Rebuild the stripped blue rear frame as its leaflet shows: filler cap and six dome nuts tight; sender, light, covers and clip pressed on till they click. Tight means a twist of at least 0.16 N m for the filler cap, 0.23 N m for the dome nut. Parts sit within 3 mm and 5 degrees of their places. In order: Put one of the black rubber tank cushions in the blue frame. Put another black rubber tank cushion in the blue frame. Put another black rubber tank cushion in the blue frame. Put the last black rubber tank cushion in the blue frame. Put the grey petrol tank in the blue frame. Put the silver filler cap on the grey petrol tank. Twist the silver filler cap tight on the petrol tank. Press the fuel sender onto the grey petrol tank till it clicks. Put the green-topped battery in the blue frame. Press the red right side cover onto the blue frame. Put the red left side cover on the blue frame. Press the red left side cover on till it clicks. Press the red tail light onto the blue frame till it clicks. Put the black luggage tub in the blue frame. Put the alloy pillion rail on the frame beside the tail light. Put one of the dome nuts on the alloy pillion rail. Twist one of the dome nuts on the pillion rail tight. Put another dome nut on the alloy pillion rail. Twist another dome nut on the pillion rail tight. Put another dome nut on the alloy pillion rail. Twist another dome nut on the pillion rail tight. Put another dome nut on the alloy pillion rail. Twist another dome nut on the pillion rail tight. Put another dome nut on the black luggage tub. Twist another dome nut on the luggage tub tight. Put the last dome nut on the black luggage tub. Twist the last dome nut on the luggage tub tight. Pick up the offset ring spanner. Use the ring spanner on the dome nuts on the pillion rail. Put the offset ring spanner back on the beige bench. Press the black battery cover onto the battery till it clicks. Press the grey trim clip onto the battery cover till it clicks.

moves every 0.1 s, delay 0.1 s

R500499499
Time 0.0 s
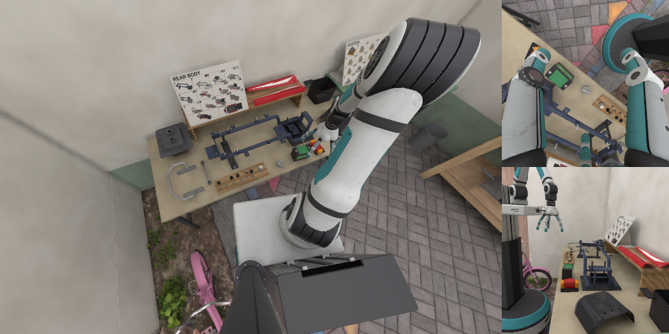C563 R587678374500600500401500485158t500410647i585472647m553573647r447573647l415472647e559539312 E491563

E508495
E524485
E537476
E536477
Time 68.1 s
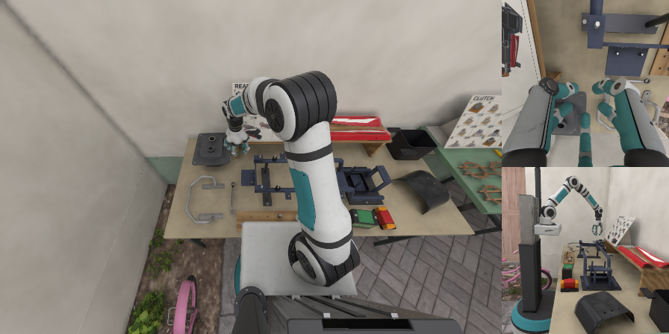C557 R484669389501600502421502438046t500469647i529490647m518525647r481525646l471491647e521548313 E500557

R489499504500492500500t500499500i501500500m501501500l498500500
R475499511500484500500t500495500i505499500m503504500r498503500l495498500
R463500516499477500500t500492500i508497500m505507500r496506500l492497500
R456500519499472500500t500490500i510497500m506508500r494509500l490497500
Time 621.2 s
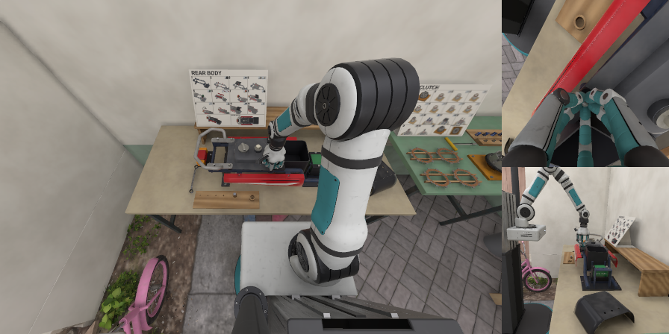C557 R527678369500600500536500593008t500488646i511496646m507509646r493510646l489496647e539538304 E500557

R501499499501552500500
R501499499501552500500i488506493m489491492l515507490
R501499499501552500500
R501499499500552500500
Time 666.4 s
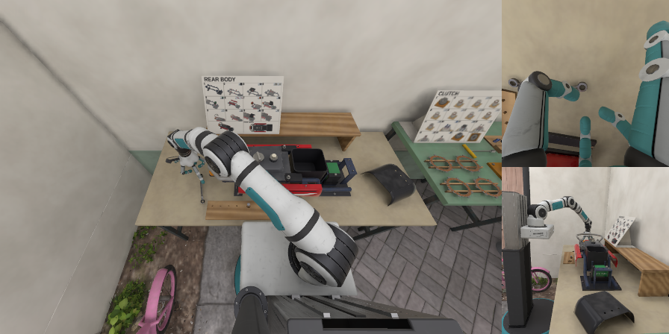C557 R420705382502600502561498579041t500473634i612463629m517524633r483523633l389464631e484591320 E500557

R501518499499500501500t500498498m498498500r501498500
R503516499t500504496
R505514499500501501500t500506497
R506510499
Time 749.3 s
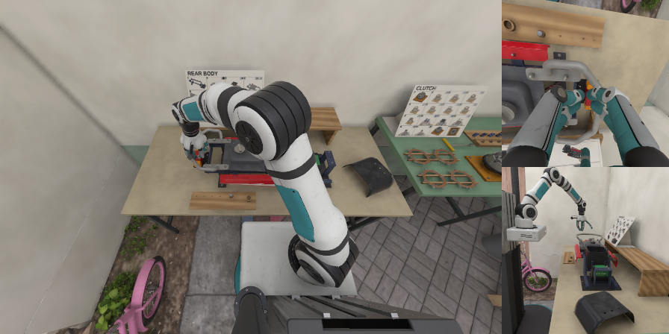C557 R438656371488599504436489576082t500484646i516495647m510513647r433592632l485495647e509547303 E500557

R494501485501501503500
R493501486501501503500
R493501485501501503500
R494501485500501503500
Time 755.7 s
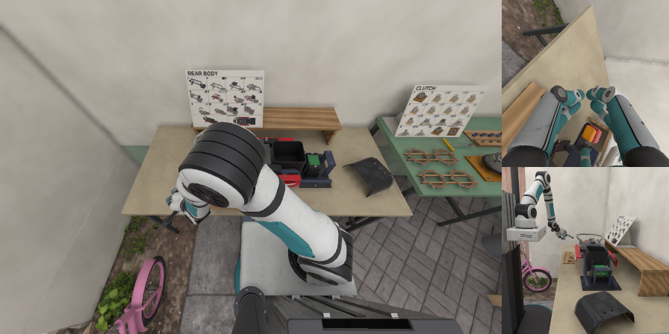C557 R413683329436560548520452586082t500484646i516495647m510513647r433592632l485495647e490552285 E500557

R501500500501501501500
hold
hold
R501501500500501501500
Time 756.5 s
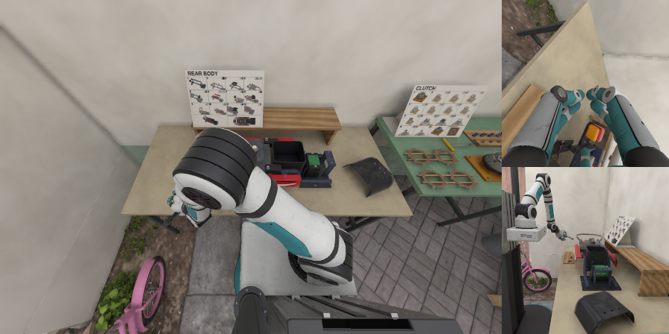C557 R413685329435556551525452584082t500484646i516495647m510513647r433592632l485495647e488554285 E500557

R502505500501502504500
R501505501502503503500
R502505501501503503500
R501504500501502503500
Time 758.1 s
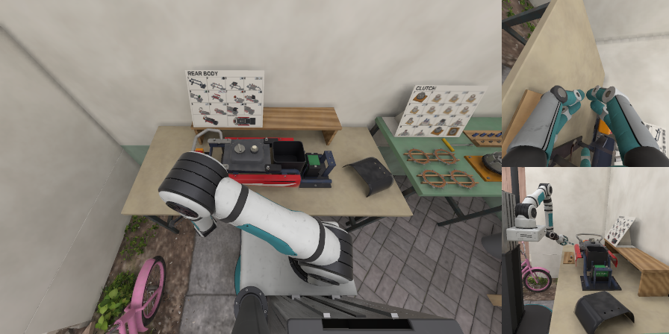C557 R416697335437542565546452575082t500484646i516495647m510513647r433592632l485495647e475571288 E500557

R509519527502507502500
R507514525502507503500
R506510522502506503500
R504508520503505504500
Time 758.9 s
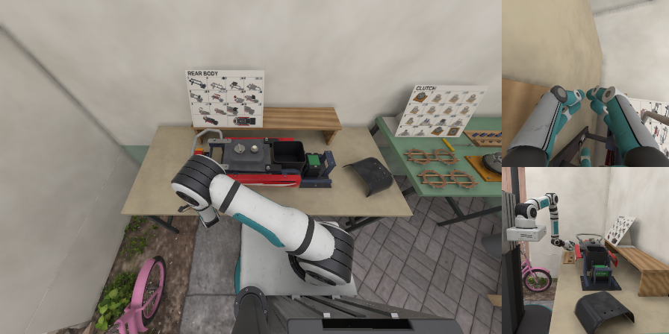C557 R421709356447532579562452562082t500484646i516495647m510513647r433592632l485495647e471588299 E500557

R505507519
R504505516
R503504512
R502501506
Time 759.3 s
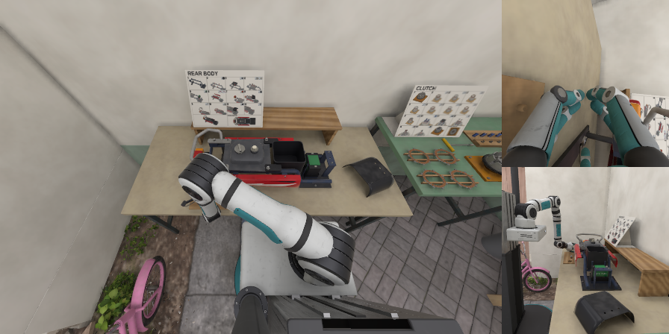C557 R422712364449530580565452559082t500484646i516495647m510513647r433592632l485495647e472593304 E500557

hold
hold
hold
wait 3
R501499505
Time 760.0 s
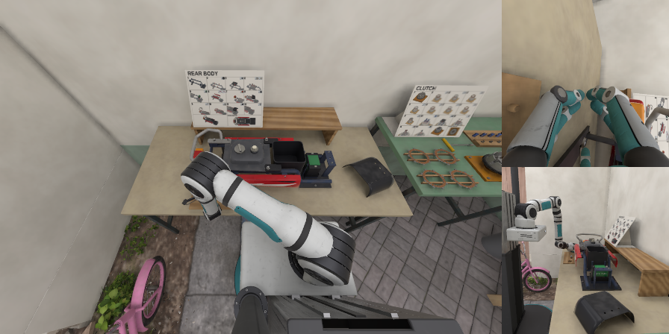C557 R423713366449530580564452559082t500484646i516495647m510513647r433592632l485495647e472594306 E500557

R502499510
R503499514
R503499515
R503500514
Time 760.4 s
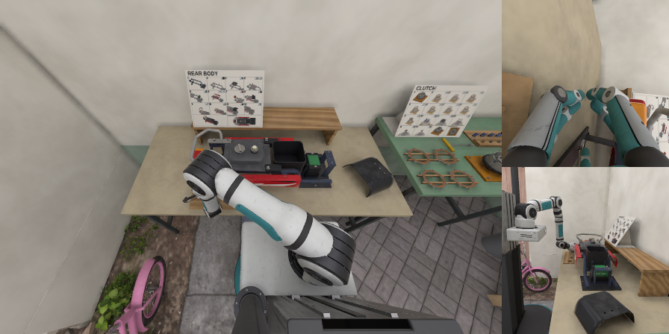C557 R423713370449530580565452559082t500484646i516495647m510513647r433592632l485495647e474594308 E500557

R503500513
R502500510499501501500
R501501508498502502500
R500502506497503503500
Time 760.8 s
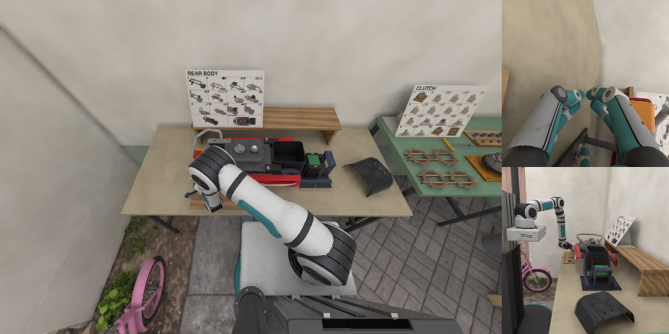C557 R424713375449530581565452559082t500484646i516495647m510513647r433592632l485495647e475595311 E500557

R499502505496504503500
R499501503496504503500
R499501502497504503500
hold
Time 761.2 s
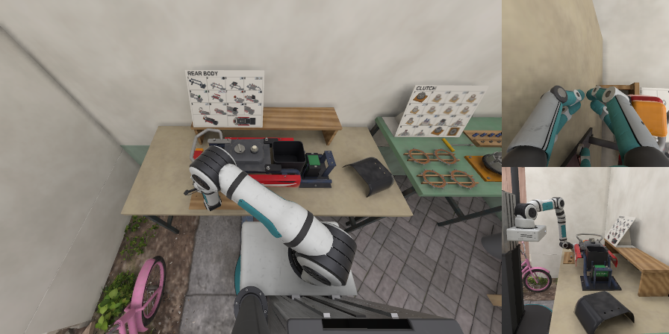C557 R423715378452532581570458558082t500484646i516495647m510513647r433592632l485495647e476596312 E500557

R500500500499501501500r497498500
Rr495497501
Rr493496501
Rr493495500
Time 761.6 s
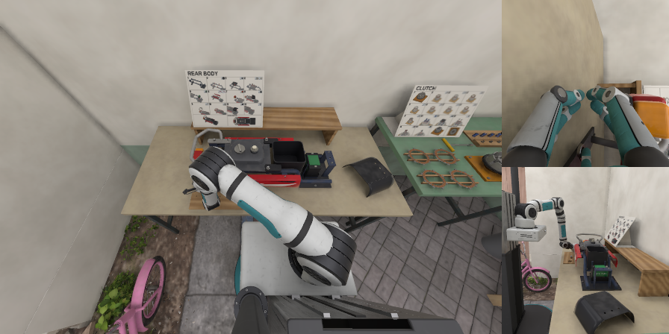C557 R423715378453533582572460557082t500484646i516495647m510513647r434593632l485495647e475596311 E500557

Rr494495499
Rr494501495
Rr500501498
R502500499r505501500
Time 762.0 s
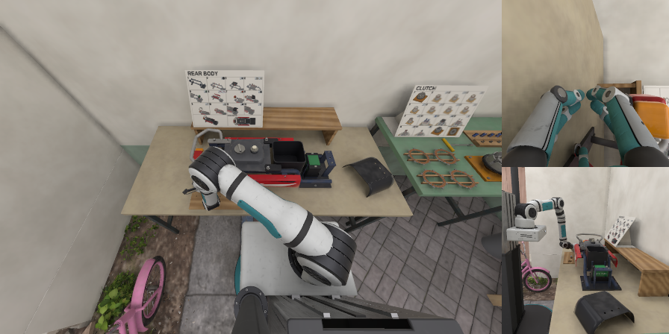C557 R423715378453533582572459557082t500484646i516495647m510513647r430590632l485495647e475596311 E500557

Rr509502502
Rr508503501
Rr501505498
Rr495503497
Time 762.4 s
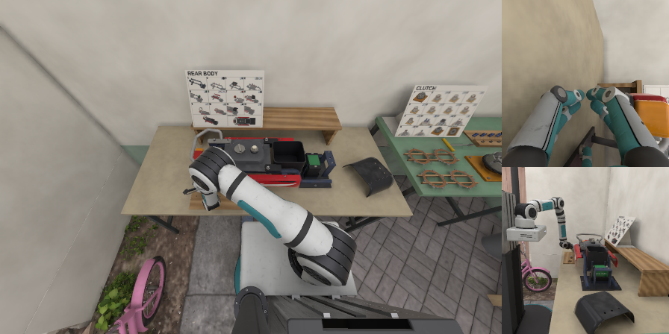C557 R423715378453533582572460557080t500484646i516495647m510513647r438593632l485495647e475596311 E500557

Rr494500498
Rr496497501
Rr495493502
R499499498499500501500r494491503
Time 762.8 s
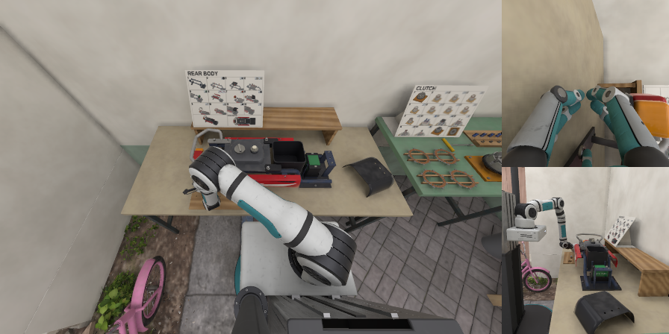C557 R423715378453533582572460557083t500484646i516495647m510513647r435596630l485495647e475596312 E500557

R496500497499501502500r494490503
R494499496498501503500r495491502
R494499495498501504500r499497501
R493498494498501504500r504504499
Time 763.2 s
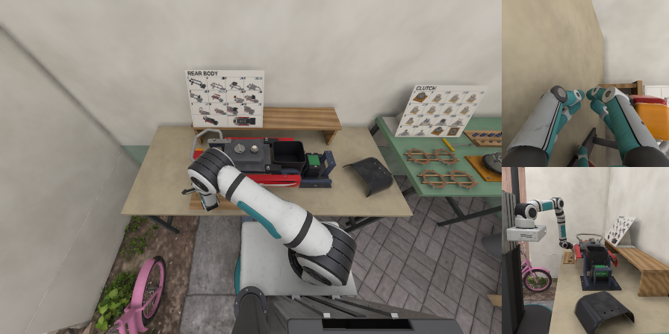C557 R422715378454533582573462557081t500484646i516495647m510513647r429587633l485495647e475596311 E500557

R492499494498501503500r507508498
R491499495497501503500r507509497
R492499495497501503500r505508497
R491498495497501503500r500505497
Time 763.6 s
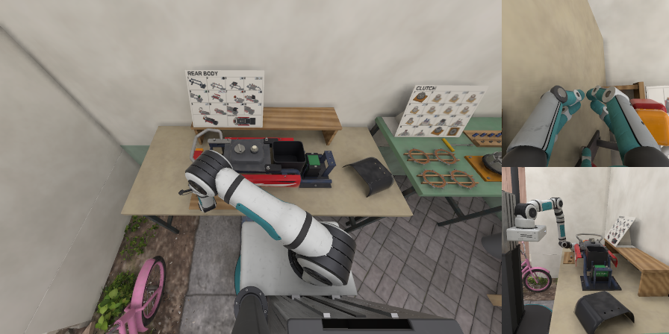C557 R418715376453534582575466557082t500484646i516495647m510513647r436595631l485495647e473596309 E500557

R491498494496502503500r493499498
R490498494496502503500r492494501
R490498493497501503500r494491504
R490498493r494489504
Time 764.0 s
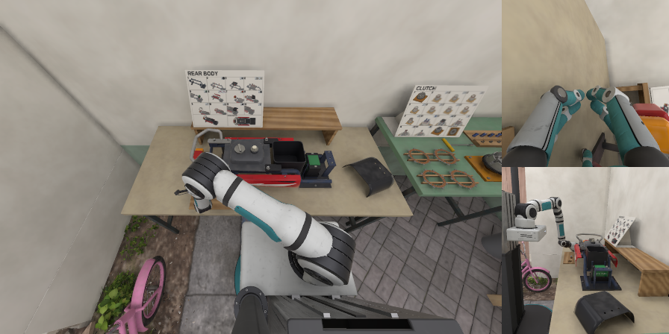C557 R414715374454536581578472557084t500484646i516495647m510513647r433597629l485495647e472596306 E500557

R490498492r496489504
R490500492r498491504
R490500492r501495502
R489500491r504499501
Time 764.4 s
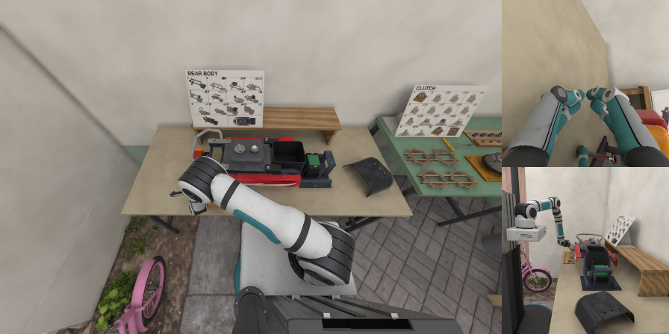C557 R409714371454537581578473557081t500484646i516495647m510513647r430588633l485495647e470596303 E500557

R489500491r506504499
R490500492r506508498
R492499493r503510496
R495499496r499506497
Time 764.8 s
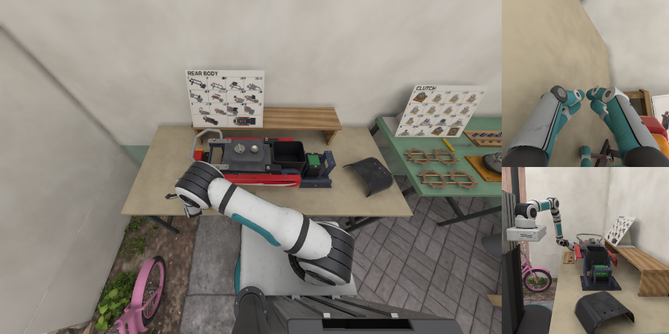C557 R404715367454537581578474557080t500484646i516495647m510513647r437592633l485495647e469597300 E500557

Rr496500499
R501498499r496496501
Rr496494502
R501499499r495491502
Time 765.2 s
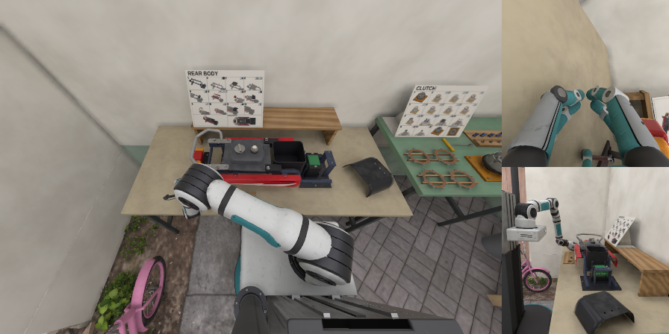C557 R403715366454537581578474557083t500484646i516495647m510513647r435596630l485495647e468597299 E500557

Rr494490502
Rr494491501
Rr497494502
Rr499499501
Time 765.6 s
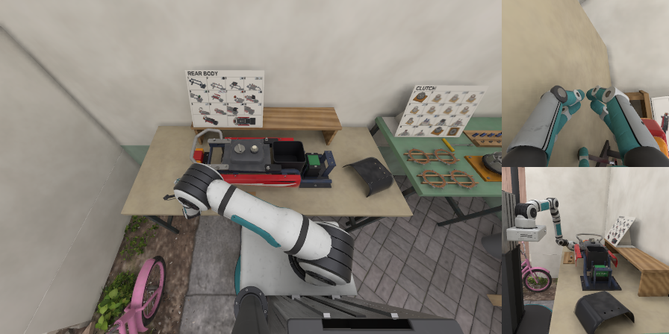C557 R403714367454537581578473557081t500484646i516495647m510513647r431589632l485495647e468597299 E500557

R500500499r503502502
R495500497r506504502
R489499495r506507499
R484499493r504506498
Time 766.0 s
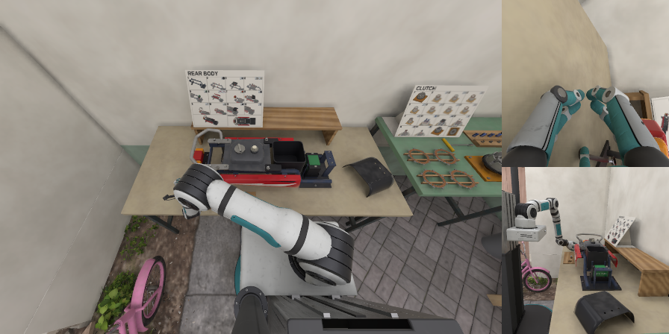C557 R402715366454537581578473557081t500484646i516495647m510513647r434592633l485495647e468598299 E500557

R482498492499499500500r499502498
R482498492r496499498
R482497491500499500500r495497499
R481498491500498500500r498497500
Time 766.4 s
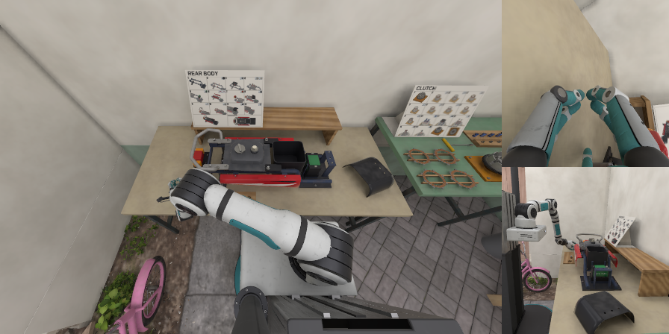C557 R394714363453537580578474557083t500484646i516495647m510513647r435595632l485495647e466600296 E500557

R480498491
R478498490499497500500
R475498489499495500500
R475498490499493500500
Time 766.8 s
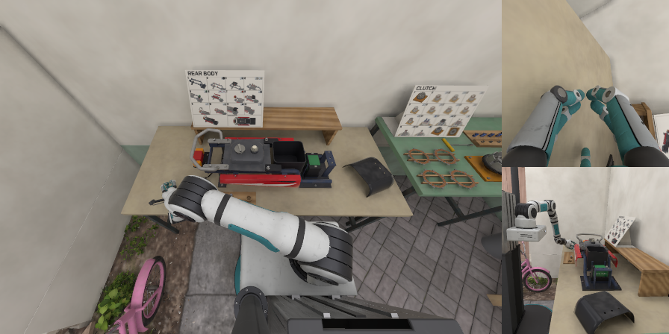C557 R385714359451538579576474560082t500484646i516495647m510513647r433592632l485495647e465602293 E500557

R474499489499493500500
R474498488500492500500
R475498487500492500500
R478498487499492500500
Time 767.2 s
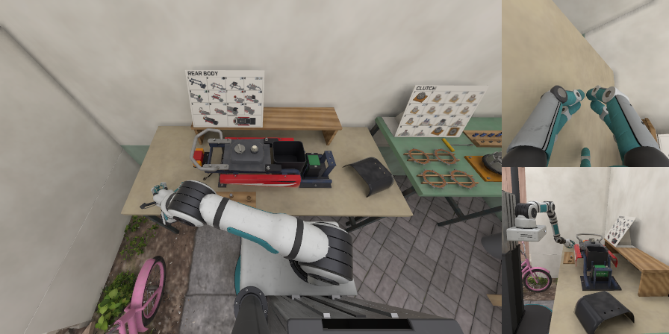C557 R372714354443539572568474568082t500484646i516495647m510513647r433592632l485495647e463606291 E500557

R480498486499491500500
R482498485500491500500
R484498484500491500500
R484498484500490500500
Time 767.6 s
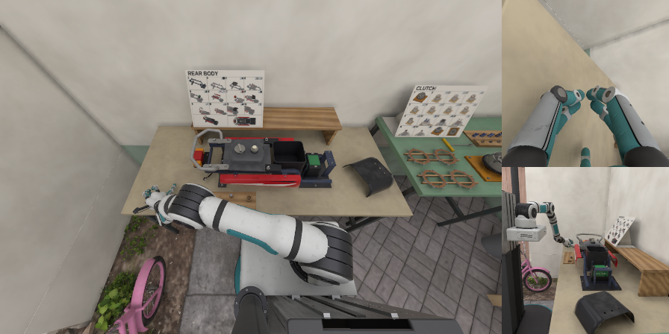C557 R363714348434539564559474576082t500484646i516495647m510513647r433592632l485495647e463607289 E500557

R484498484501490501500
R483499484501491501500
R483499484500492501500
R482498485500493501500
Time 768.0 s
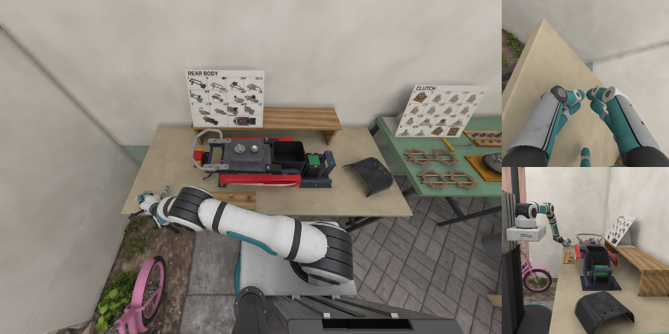C557 R356714342427538556550474583082t500484646i516495647m510513647r433592632l485495647e462609289 E500557

R481499485500494501500
R480498485500494501500
R481499485501495500500
R483498487501495501500
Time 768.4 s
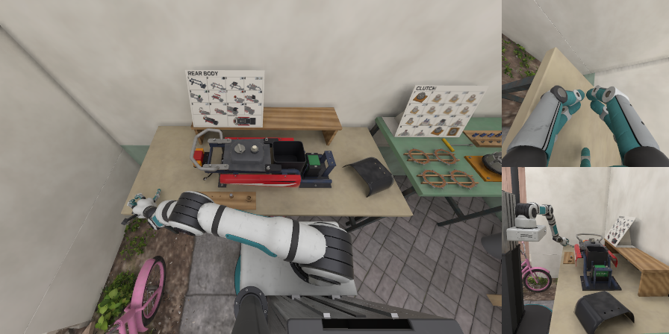C557 R347714336422538549542474587082t500484646i516495647m510513647r433592632l485495647e462613287 E500557

R486499488500496501500
R491497493
R496496496500499500500
R500495499500499500500
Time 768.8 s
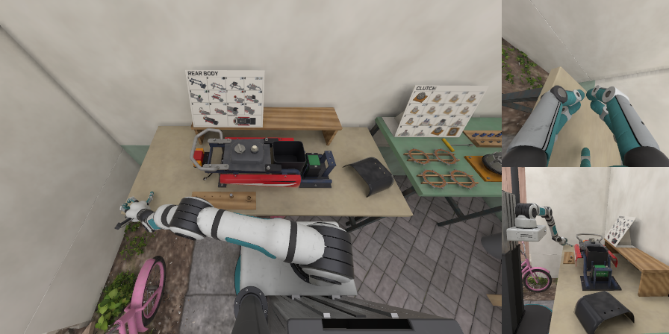C557 R341713331419537545538474589082t500484646i516495647m510513647r433592632l485495647e461617285 E500557

R500493499
R501493500
R501493500
hold
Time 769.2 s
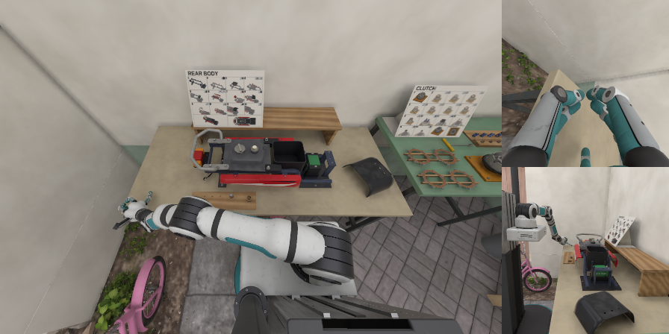C557 R340712330419537545537474589082t500484646i516495647m510513647r433592632l485495647e461615285 E500557

hold
hold
R513497506500504500500
R525496513500508499500
